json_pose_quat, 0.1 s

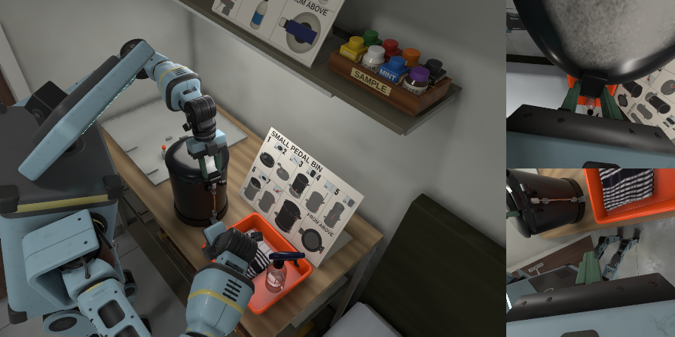R 326 -251 255, -5 63 -77, 13 -76 -63, 0. L 429 -24 281, 1 -28 -96, 100 6 0, 35. Base. Camera 123 -787 1137, 36 60 -72, 88 -47 5
{"right": {"position": [0.326, -0.251, 0.255], "rotation": [0.338, -0.939, -0.068, 0.004], "gripper": 0.000}, "left": {"position": [0.429, -0.024, 0.281], "rotation": [0.100, 0.680, 0.720, -0.097], "gripper": 0.035}, "base": [0.000, 0.000, 0.000]}

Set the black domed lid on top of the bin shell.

{"left": {"position": [0.430, -0.025, 0.272], "rotation": [0.099, 0.677, 0.723, -0.093], "gripper": 0.000}}
